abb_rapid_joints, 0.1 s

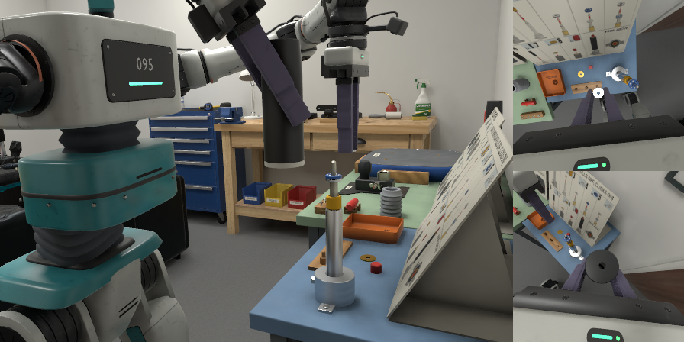R joints 137 51 -109 123 -75 67 -139, 443 -135 1132, 43 25 -87, 50 -86 0, 49. L joints 104 28 -88 89 -78 99 -125, 480 119 1052, 0 0 -100, -12 -99 0, 25. Torso joints 368. Base. Camera 580 -641 1167, -34 92 -20, 94 33 -4
T_ROB_R: MoveAbsJ [136.7,50.8,-109.1,122.6,-75.4,67.1,-139.3], vmax, fine, tool0;
T_ROB_R: g_MoveTo 49.4;
T_ROB_L: MoveAbsJ [103.7,28.4,-87.5,89.4,-78.0,99.0,-124.9], vmax, fine, tool0;
T_ROB_L: g_MoveTo 24.8;
Set_torso [367.9];
Set_base [0.0,0.0,0.0];

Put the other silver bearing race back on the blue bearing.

T_ROB_R: MoveAbsJ [136.8,50.9,-109.0,122.6,-75.3,67.2,-139.4], vmax, fine, tool0;
T_ROB_R: g_MoveTo 39.3;
T_ROB_L: MoveAbsJ [105.5,20.7,-86.1,84.8,-76.3,100.5,-121.2], vmax, fine, tool0;
T_ROB_L: g_MoveTo 0.2;
Set_base [-0.1,0.0,0.0];
